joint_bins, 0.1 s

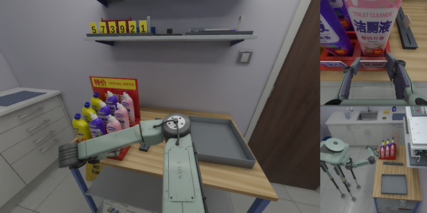R joints -11 104 -97 114 -123 99 115, 573 445 60, 72 12 -68, 17 -99 0, 63. Torso joints 616. Base. Camera 241 34 556, 83 33 -46, 37 -93 0

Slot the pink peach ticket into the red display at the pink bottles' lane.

128 127 127 128 127 128 128 116 128 128 128 128
